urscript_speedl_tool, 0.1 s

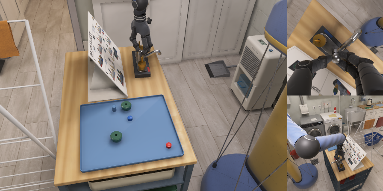R -16 738 1141, 0 100 1, 72 0 -69, 17, tips 0 -20 175, 15 19 177, -15 20 177. Camera 837, 0 69 73, 100 0 0

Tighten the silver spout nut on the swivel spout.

speedl(in_tool([0.004, 0.002, 0.001, -0.01, 0.00, 1.76]), a=5)
rq_move(250)
set_thumb([0.000, 0.000, 0.000])
set_index([0.000, 0.000, 0.000])
set_middle([0.000, 0.000, 0.000])
